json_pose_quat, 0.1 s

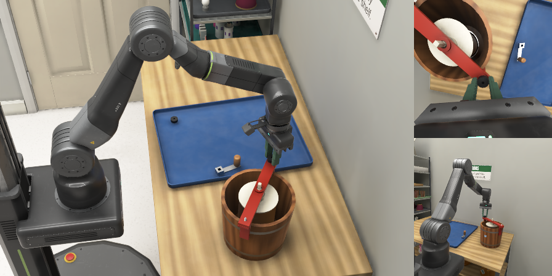R 614 -73 1029, 0 0 -100, -33 94 0, 25. Base. Camera 255 -1119 2204, 11 69 -71, 99 -15 1
{"arm": {"position": [0.614, -0.073, 1.029], "rotation": [0.001, 0.167, -0.986, 0.000], "gripper": 0.025}, "base": [0.000, 0.000, 0.000]}

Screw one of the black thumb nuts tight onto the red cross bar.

{"arm": {"rotation": [0.002, 0.161, -0.987, 0.000], "gripper": 0.043}}
